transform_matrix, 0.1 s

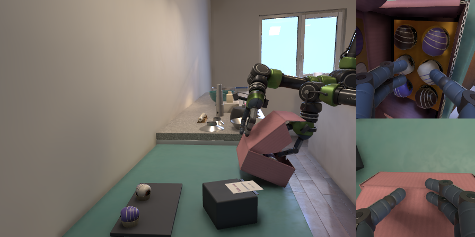R 575 1 161, 27 22 -94, 16 -97 -18, 28, tips 0 -23 145, 12 22 147, -12 22 149. L 466 -18 96, 74 2 -67, -67 -2 -74, 32, tips 0 29 147, 12 -20 147, -12 -20 146. Base. Camera 608 979 394, 22 -96 -18, -98 -21 -4
right matrix: 0.948 0.161 0.274 0.575 0.101 -0.970 0.220 0.001 0.301 -0.181 -0.936 0.161; gripper: 0.028; thumb: 0.000 -0.023 0.145; index: 0.012 0.022 0.147; middle: -0.012 0.022 0.149
left matrix: 0.031 -0.670 0.742 0.466 -1.000 -0.025 0.020 -0.018 0.005 -0.742 -0.670 0.096; gripper: 0.032; thumb: 0.000 0.029 0.147; index: 0.012 -0.020 0.147; middle: -0.012 -0.020 0.146
base: 0.000 0.000 0.000

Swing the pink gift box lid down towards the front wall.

right matrix: 0.952 0.156 0.264 0.572 0.098 -0.971 0.220 -0.002 0.290 -0.183 -0.939 0.154; gripper: 0.035; middle: -0.012 0.038 0.151
left matrix: 0.031 -0.657 0.753 0.467 -1.000 -0.020 0.023 -0.017 0.000 -0.754 -0.657 0.090; gripper: 0.033; thumb: 0.000 0.029 0.146
